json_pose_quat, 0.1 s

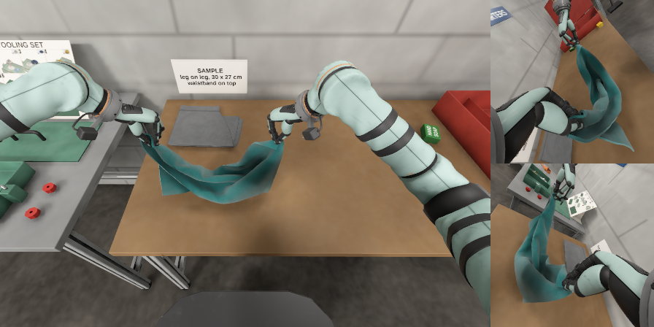R 483 -80 1077, 0 0 -100, 64 77 0, 0, tips 12 37 104, 17 37 103, 3 44 105. L 476 227 1079, 0 0 -100, -53 85 0, 0, tips 13 -31 105, 18 -42 105, 3 -42 103. Base. Head 0 49. Camera 92 1 1467, 63 0 -78, 0 -100 0
{"right": {"position": [0.483, -0.080, 1.077], "rotation": [0.001, -0.340, -0.940, -0.002], "gripper": 0.000, "thumb": [0.012, 0.037, 0.104], "index": [0.017, 0.037, 0.103], "middle": [0.003, 0.044, 0.105]}, "left": {"position": [0.476, 0.227, 1.079], "rotation": [0.000, 0.275, -0.961, -0.001], "gripper": 0.000, "thumb": [0.013, -0.031, 0.105], "index": [0.018, -0.042, 0.105], "middle": [0.003, -0.042, 0.103]}, "base": [0.000, 0.000, 0.000], "head": [0.001, 0.848]}

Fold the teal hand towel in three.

{"right": {"position": [0.484, -0.097, 1.113], "rotation": [0.002, -0.340, -0.940, -0.001], "thumb": [0.019, 0.073, 0.079], "index": [0.015, 0.019, 0.091], "middle": [0.005, 0.030, 0.097]}, "left": {"position": [0.477, 0.216, 1.113], "rotation": [0.001, 0.288, -0.958, -0.001], "thumb": [0.019, -0.072, 0.079], "index": [0.014, -0.014, 0.088], "middle": [0.004, -0.032, 0.097]}, "head": [0.003, 0.847]}
